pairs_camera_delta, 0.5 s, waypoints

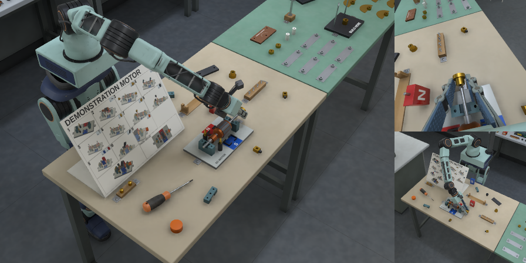R 159 -72 1837, 40 18 90, 79 43 -44, 29. Base. Camera 1301, 0 -71 -71

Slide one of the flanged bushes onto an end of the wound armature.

position x=-8 y=+7 z=-7 rotation rx=-0.3 ry=-0.2 rz=+0.0 grip=-29 | base forward=+0 left=+0 turn_left=+0.0
